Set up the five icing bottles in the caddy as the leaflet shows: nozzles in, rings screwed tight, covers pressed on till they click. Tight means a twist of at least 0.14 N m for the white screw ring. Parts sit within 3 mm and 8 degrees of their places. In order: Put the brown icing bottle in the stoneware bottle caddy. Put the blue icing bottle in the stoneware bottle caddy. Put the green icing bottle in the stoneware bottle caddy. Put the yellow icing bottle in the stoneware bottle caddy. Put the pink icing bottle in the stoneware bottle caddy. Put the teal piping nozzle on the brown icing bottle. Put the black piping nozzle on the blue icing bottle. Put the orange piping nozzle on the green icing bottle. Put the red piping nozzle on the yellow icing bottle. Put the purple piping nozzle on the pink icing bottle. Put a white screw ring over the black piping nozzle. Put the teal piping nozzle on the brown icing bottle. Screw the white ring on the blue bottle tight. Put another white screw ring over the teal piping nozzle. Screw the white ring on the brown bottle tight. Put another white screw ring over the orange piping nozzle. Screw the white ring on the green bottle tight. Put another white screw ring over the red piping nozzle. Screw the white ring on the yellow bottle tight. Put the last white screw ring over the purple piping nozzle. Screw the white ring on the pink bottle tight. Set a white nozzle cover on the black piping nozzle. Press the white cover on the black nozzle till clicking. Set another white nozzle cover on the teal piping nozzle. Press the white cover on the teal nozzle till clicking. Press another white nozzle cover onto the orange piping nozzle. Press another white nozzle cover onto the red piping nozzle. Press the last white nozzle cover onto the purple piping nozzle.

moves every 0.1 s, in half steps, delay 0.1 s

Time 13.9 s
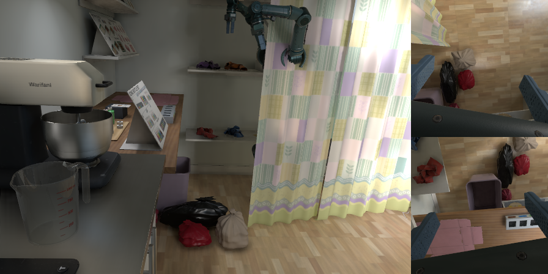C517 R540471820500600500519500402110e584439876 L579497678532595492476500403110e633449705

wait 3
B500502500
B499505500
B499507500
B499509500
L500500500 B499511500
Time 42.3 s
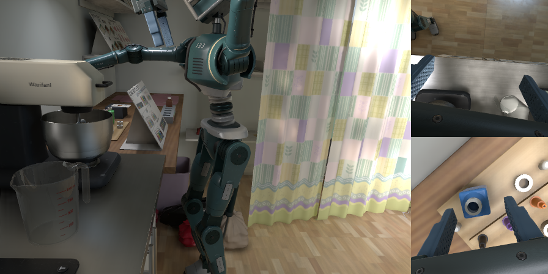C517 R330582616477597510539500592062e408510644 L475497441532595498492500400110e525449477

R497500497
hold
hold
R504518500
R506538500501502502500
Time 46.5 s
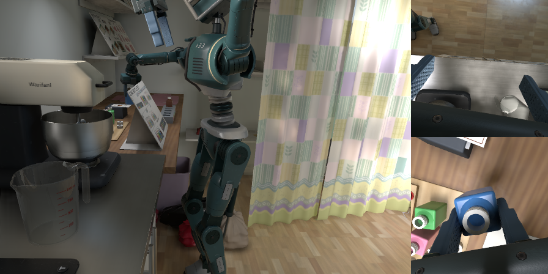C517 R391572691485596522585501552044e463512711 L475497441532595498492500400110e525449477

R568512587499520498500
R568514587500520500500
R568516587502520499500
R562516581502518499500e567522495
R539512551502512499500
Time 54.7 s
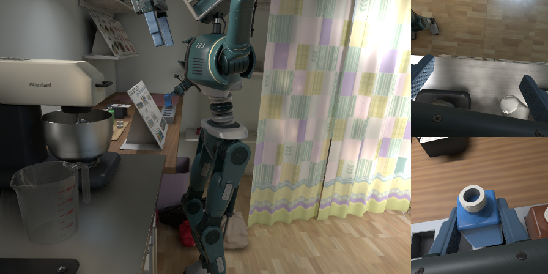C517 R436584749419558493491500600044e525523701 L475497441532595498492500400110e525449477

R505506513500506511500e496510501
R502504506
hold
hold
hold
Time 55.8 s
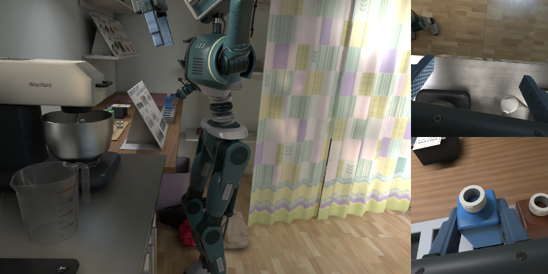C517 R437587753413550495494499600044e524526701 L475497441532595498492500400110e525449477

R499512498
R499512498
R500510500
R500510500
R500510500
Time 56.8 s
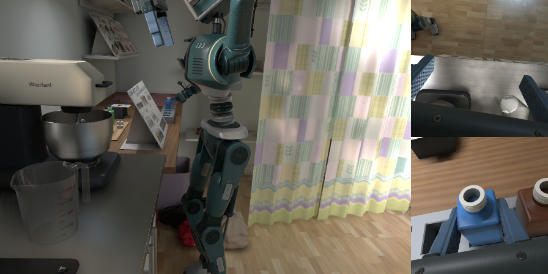C517 R437594752413550495494499600044e522531700 L475497441532595498492500400110e525449477

R502510499
R502508499
R500506500
R500504500
R500504500
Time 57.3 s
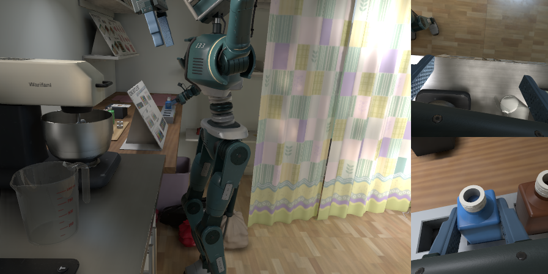C517 R437596752413550495494499600044e521533700 L475497441532595498492500400110e525449477

hold
hold
hold
R500502500500500500510
R500498500
R499482498498500501500
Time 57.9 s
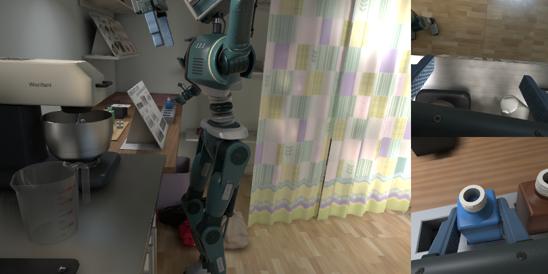C517 R437596752413549495494499600050e521533700 L475497441532595498492500400110e525449477

R499462498497500499500
R502444499
R497436497499498498500
R483444479500488494500
R468462457502478489500
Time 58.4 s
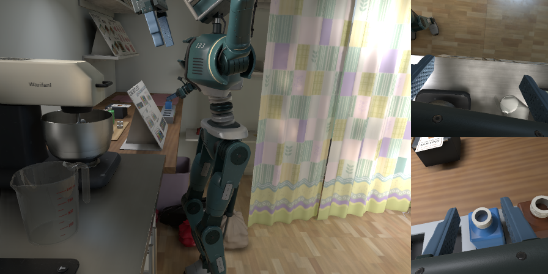C517 R436584752414551494493500600054e524525701 L475497441532595498492500400110e525449477

R451476435504466481500
R442486422506458476500
R436494413509454473500
R436498413510454475509
R440498416512454476500
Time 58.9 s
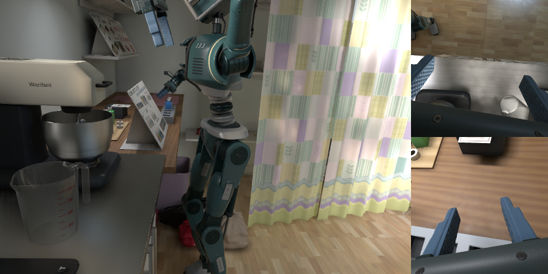C517 R422579733432567470460500592054e514510708 L475497441532595498492500400110e525449477

R440500416515452477500
R440502416517452478500
R438504419518454480500
R439504421521454481500
R437502421521454483500
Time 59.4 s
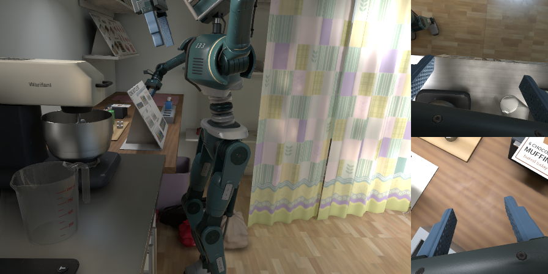C517 R406580712463583459425500566063e491499713 L475497441532595498492500400110e525449477

R435502422522454485500
R437504426525454488500
R438504428526454490500
R435504427527454492500
R433504427528454494500
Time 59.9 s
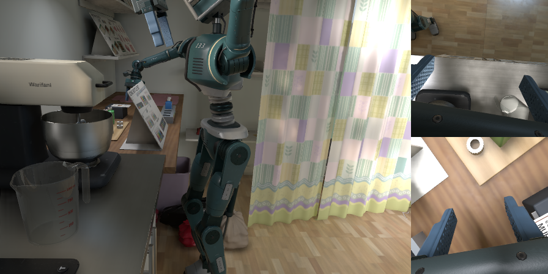C517 R389581692491595469404500530063e467502711 L475497441532595498492500400110e525449477

R431504428527454498500
R432502430528456500500
R436502435526458501500
R443502443522464502500e430522452
R455504455519470504500
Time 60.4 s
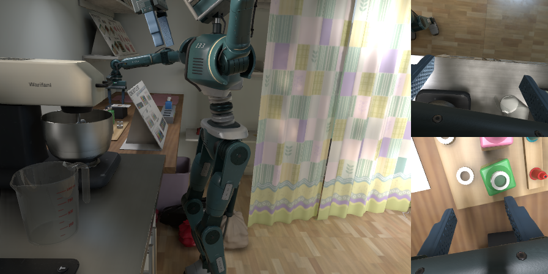C517 R371582674501600491401500490063e443513701 L475497441532595498492500400110e525449477

R469502469512480504500
R481502479508488503500
R490500491
R497500497
R500500500500498500500
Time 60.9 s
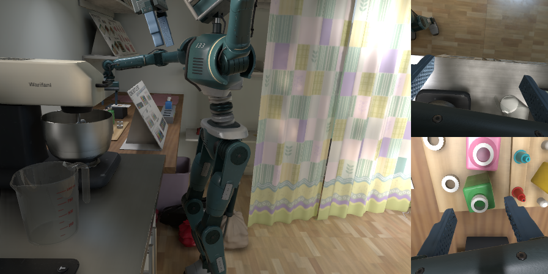C517 R365582668500600500403500477063e434516694 L475497441532595498492500400110e525449477

hold
hold
R501512502500502500500
R500524504500504500500
R500540504500504500500
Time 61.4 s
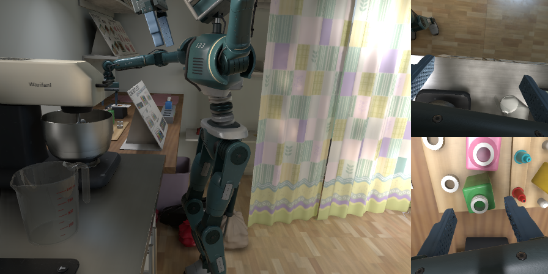C517 R365583668500600500403500477063e434516694 L475497441532595498492500400110e525449477

R499550503
R500554500500502500500
R500548500
R500536500
R500522500
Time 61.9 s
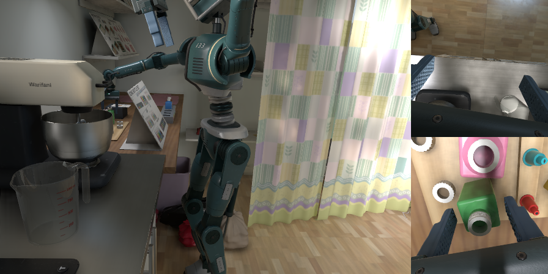C517 R365596668500600500402500479063e433519692 L475497441532595498492500400110e525449477

hold
R500504500
hold
R500500500500500500471
hold
hold
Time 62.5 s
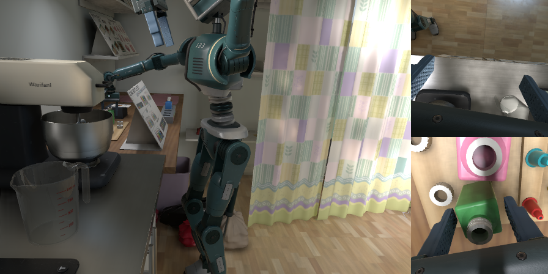C517 R365598668500600500402500479058e433521692 L475497441532595498492500400110e525449477

hold
hold
hold
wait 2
R501482502
R506462504
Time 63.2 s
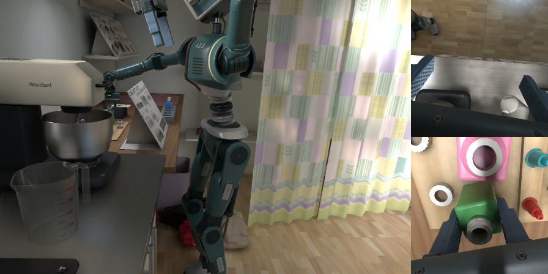C517 R365598668500600500402500479043e433521692 L475497441532595498492500400110e525449477

R521440520500502500500
R540432536
R555438554500504500500
R567452562499504498500
R573466566499504498500
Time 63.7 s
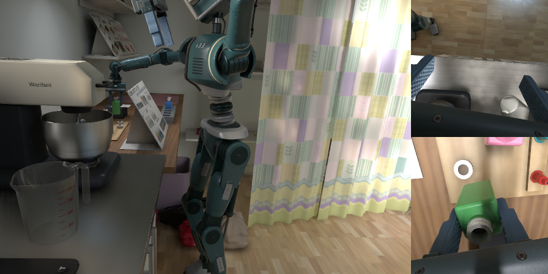C517 R374583677499600500402499481043e442514700 L475497441532595498492500400110e525449477

R576474569499504498500
R580480572500506500500
R580484572
R580490572500504500500e587470524
R579494570499504498500
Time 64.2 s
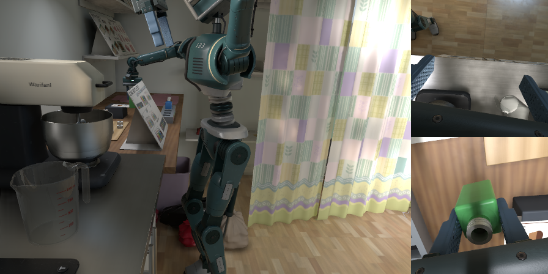C517 R394577695499600500401499484043e463503711 L475497441532595498492500400110e525449477

R579498570499506498500
R577498571
R578502573500504500500
R578504573500506500500
R577508571502506499500e565486496
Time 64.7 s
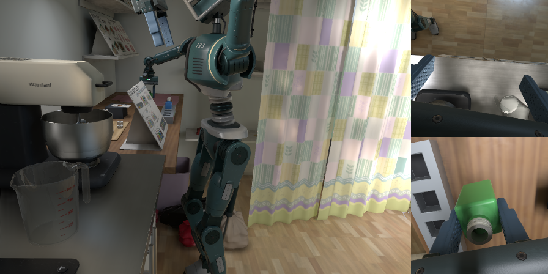C517 R415577714500600500401499489043e484496713 L475497441532595498492500400110e524449477

R577512571502506499500
R574516568
R570520565500504500500
R560524554500504500500
R546524542
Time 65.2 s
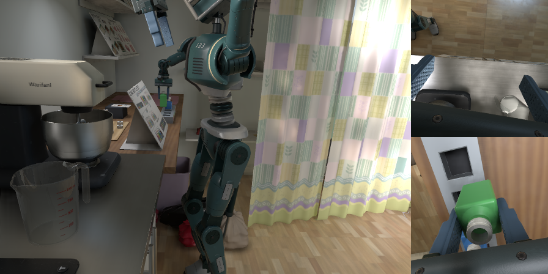C517 R435582732500600500400500493043e498493711 L475497441532595498492500400110e525449477

R527522526
R514518514e503510501
R506510504e501510502
hold
hold
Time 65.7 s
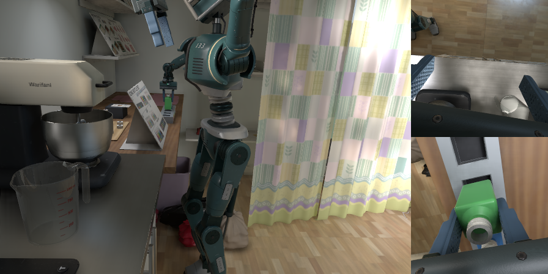C517 R440586736500600500400500493043e501494711 L475497441532595498492500400110e525449477

R500500500500502500500
hold
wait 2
R499502498
R499506496
R499510496
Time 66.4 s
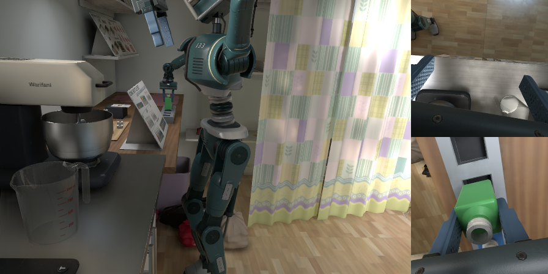C517 R440587736500600500400500494043e500494711 L475497441532595498492500400110e525449477

R497510497
R497510499
R500510500
R502510499
R500510500
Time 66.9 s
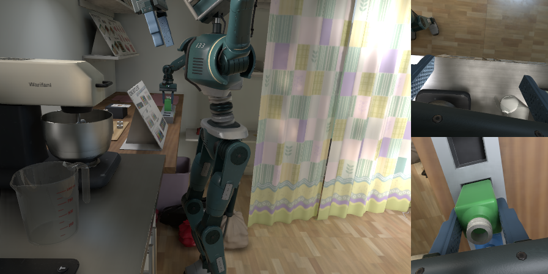C517 R440590736500600500400500494043e499495712 L475497441532595498492500400110e525449477

R500510500
R500512500
R500512500
R500510500
R500510500
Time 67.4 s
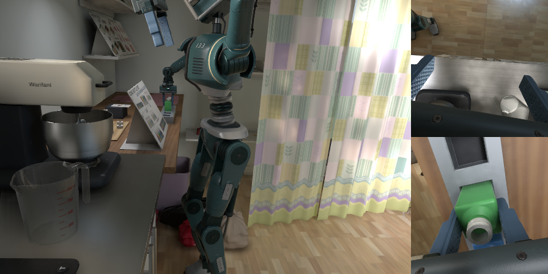C517 R440593736500600500400500494043e498496712 L475497441532595498492500400110e525449477

R500510500
R500510500
R500510500
R500508500
R500506500
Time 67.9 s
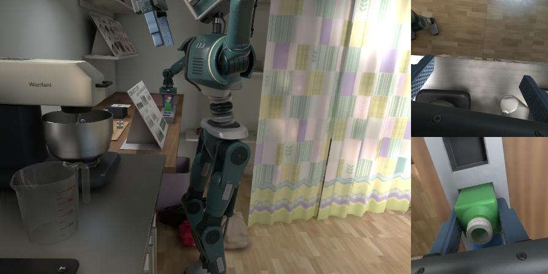C517 R440596736500600500400500494043e496497712 L475497441532595498492500400110e525449477

R500504500
R500504500
hold
hold
R500502500500500500510
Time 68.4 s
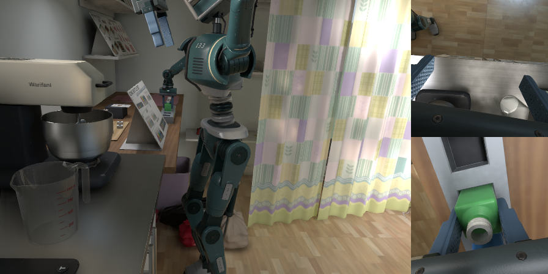C517 R440597736500600500400500494043e496497712 L475497441532595498492500400110e525449477

R500498500
R500482500
R500462500e520494496
R499442498
R492434495500504500500
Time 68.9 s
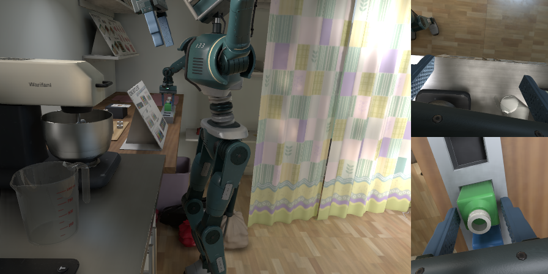C517 R440591736500600500400500494053e498496712 L475497441532595498492500400110e525449477

R473444480497516499500
R449458464496530500500
R427470449496542500500
R417480440496548500500e447508508
R411486438494550500500e443516507
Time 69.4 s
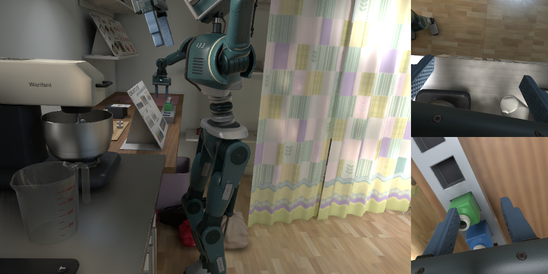C517 R428579728500600498402500518053e496492712 L475497441532595498492500400110e525449477

R411488438494552502509e436518506
R411492438496552501500e437520503
R411496438496552501500
R410496439495552504500
R410498439495552504500
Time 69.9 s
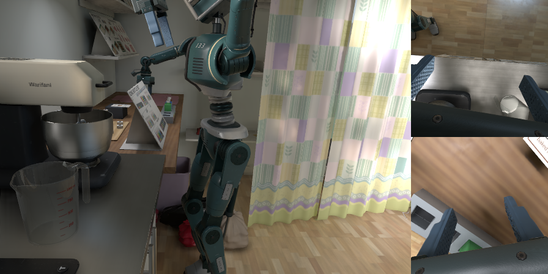C517 R404577712497600495421501561062e479497713 L475497441532595498492500400110e525449477

R409498437497552503500
R410500439497552503500
R410502440498552505500
R410502440498552505500
R410502439498552507500
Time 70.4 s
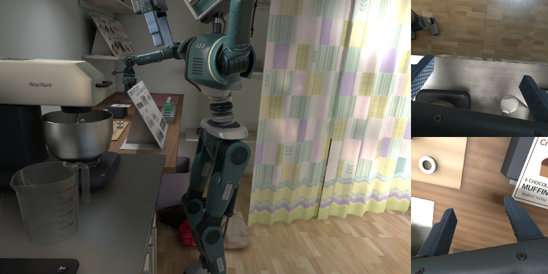C517 R380577696491599495457501590062e460505710 L475497441532595498492500400110e525449477

R410502439500552506500
R410504440500550504500
R408506441500550504500
R411506442500552506500e422524438
R410506440500552506500e423516429
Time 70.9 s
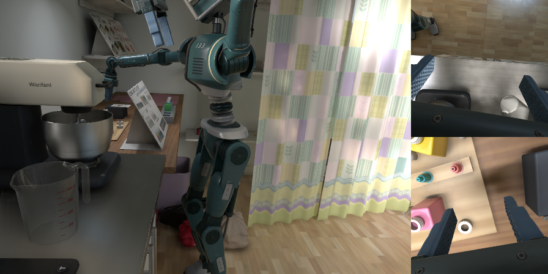C517 R356578680485599500502501600062e439515698 L475497441532595498492500400110e525449477

R411508442502550506500
R417510446502548506500
R431512454502540506500
R444512466504532505500
R462512478503522503500
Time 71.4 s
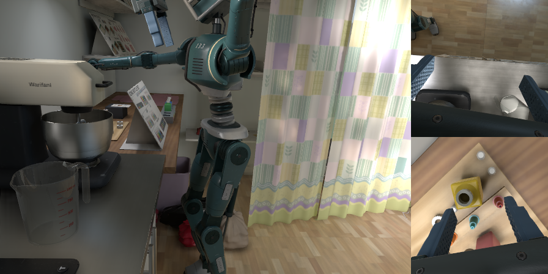C517 R336581666483598508543501590062e420519677 L475497441532595498492500400110e524450477

R475510486501514502500
hold
R497502499501502502500
hold
hold
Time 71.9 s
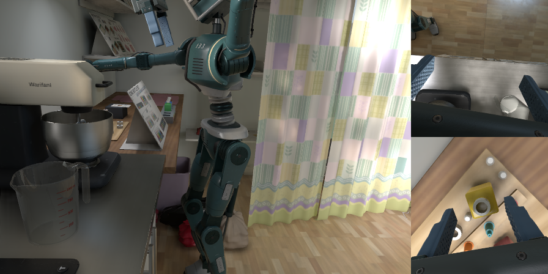C517 R331582663482598510551500586062e415520667 L475497441532595498492500400110e524450477

hold
Re498488501
hold
Re496478500
Re495476498
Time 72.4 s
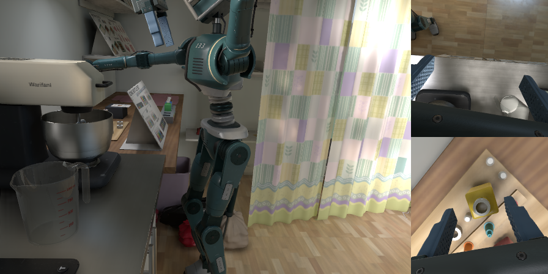C517 R331583663482598510551500586062e415518668 L475497441532595498492500400110e524449477

Re495476498
Re494478496
Re493476494
R500500500
Re493480492
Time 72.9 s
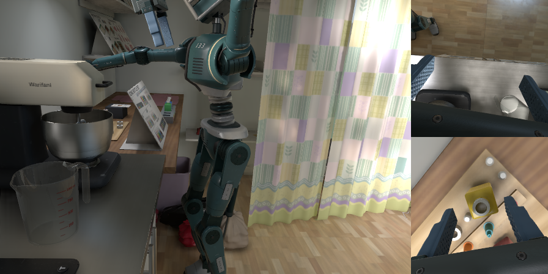C517 R331582664482598510551500586062e414512667 L475497441532595498492500400110e525449477

R503502501499500498500
Re494478490
Re495478487 Le501498502
hold
hold
